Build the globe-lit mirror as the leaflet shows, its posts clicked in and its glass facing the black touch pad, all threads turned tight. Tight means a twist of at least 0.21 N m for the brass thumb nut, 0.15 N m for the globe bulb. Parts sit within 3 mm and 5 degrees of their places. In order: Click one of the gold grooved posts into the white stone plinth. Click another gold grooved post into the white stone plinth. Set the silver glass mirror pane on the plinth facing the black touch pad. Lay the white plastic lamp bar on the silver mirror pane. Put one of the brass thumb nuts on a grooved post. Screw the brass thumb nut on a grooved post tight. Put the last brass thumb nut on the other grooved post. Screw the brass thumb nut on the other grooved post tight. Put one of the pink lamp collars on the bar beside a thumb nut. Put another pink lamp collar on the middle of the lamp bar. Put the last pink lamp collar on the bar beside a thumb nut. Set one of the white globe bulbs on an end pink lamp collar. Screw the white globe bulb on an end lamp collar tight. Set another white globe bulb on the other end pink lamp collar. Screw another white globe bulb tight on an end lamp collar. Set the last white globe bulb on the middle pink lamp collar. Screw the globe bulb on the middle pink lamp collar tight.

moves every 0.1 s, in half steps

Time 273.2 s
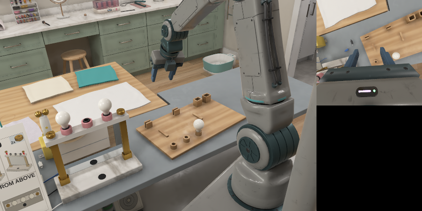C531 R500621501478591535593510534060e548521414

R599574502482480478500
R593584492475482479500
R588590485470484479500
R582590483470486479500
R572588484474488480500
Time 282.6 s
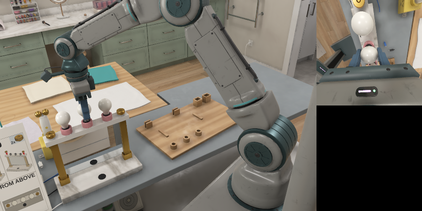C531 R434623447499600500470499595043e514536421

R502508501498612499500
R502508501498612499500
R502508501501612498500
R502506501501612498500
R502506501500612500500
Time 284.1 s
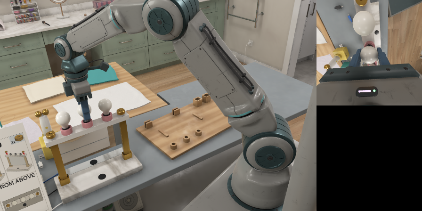C531 R434624447499600500539501408043e506536403

hold
R502506501500504500500
hold
hold
R500500500500500500500
hold
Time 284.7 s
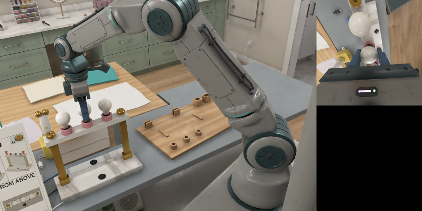C531 R434624447498600500534501406043e505536402

hold
hold
R502502501499450497510
R504504502499400497509
R504504502500382500500
R502500501500380500500
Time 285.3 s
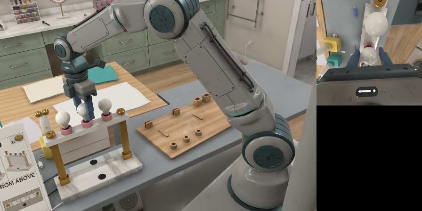C531 R435624447499600500580501440052e507536406

R500500500500380500500
R499500502498380499500
R500500500498380499500
R500498500500380500500
R500498500500382500500
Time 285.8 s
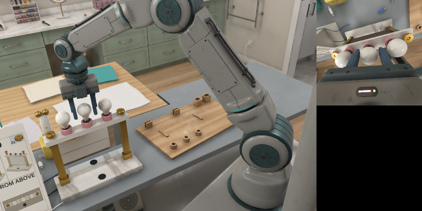C531 R434624447499600500589500545052e510535412

R500500500500382500500
R500500500498380499500
R500500500498380499500
R500498500500380500500
R500500500500382500500
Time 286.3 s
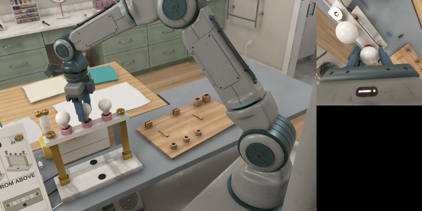C531 R434624447499600500499500600052e513536419

R500500500500382500500
R500500500500380500500
R502500501500380500500
R502500501500380500500
R500498500500380500500
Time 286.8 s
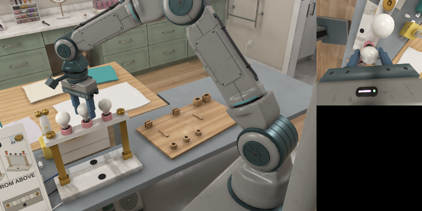C531 R435624447499600501410499544052e516537425

R500498500500382500500
R500500500500382500500
R500500500500396500488
R500500500500478500500
R500500500500570500500
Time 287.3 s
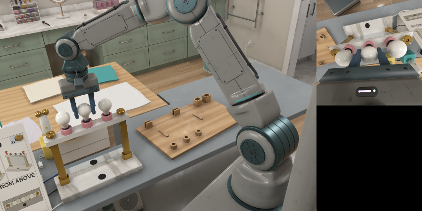C531 R434624447498600500407499465043e518539431

R502502501500614500500
R502504501500622500500
R502504501500622500497
R502506501500620500500
R502506501500620500500
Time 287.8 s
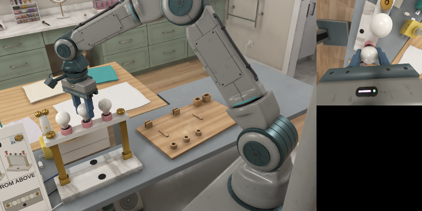C531 R434624447499600500425499566043e515536423

R502506501500620500500
R502506501500620500500
R502506501500622500500
R502506501500622500500
R502506501500620500500
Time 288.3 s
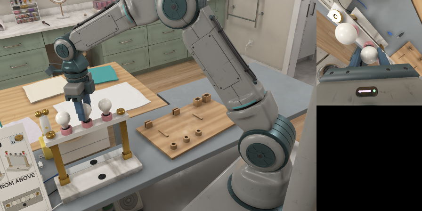C531 R434624447499600500527500596043e512535417

R502506501500620500500
R502506501500616500500
R501506503500588500500
R502506501498558499500
R502506501498542499500
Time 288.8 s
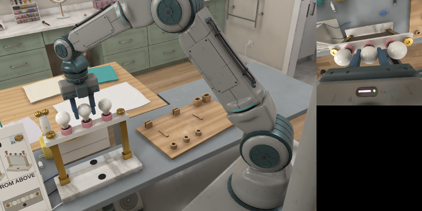C531 R434624447499600500592501540043e510535412

R502506501500540500500
R502506501501540498500
R502506501501544498500
R501506503500572500500
R502506501500602500500
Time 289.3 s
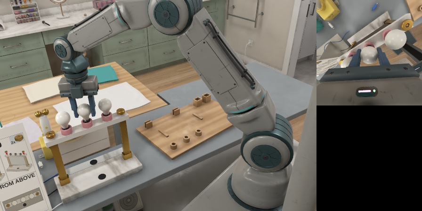C531 R434624447499600500600501495043e508535409

R502506501500618500500
R502506501500620500500
R502506501501620498500
R502506501501620498500
R502506501500622500500
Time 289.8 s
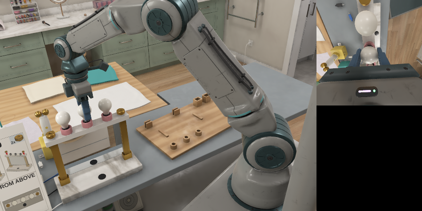C531 R434624447499600500541500409043e505536403

R502504501500614500500
R502504501500570500500
R502504501501526498500
hold
hold
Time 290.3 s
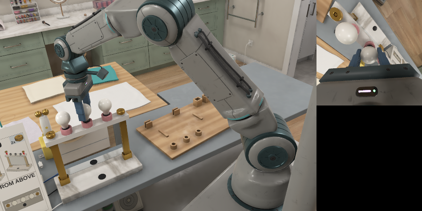C531 R434624447499600500487500401043e503537399

R500500500500500500500
hold
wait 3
R502502501500450500509
R502504501500400500500
R503502504500380500500
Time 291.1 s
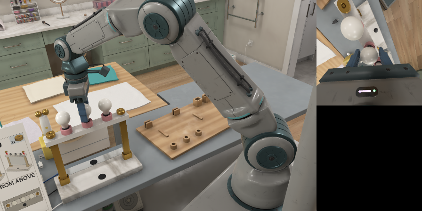C531 R434625447499600500522500402052e504537401

R502500501500380500500
R500498500500382500500
R500500500498382499500
R500500500498380499500
R500500500499380502500
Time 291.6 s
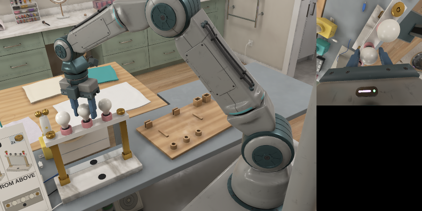C531 R434625447500600500597500476052e507536408

R500498500499382502500
R500498500500382500500
R500500500500380500500
R500500500500380500500
R502498501500382500500
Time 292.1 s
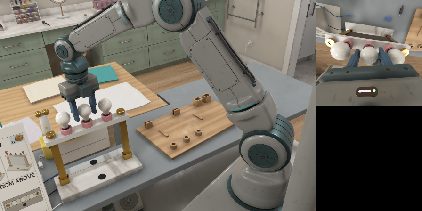C531 R434625447499600500565501576052e511535414

R500498500501382498500
R500500500501380498500
R500500500498380499500
R500500500498382499500
R500500500500382500500
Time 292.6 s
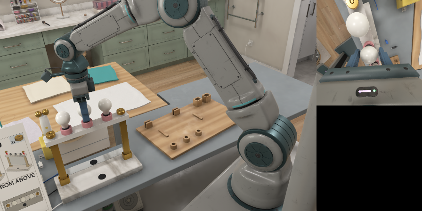C531 R435624447499600500471500596052e513536421

R501500498500380500500
R500500500500380500500
R500498500500382500500
R500498500500382500500
R500500500498380499500
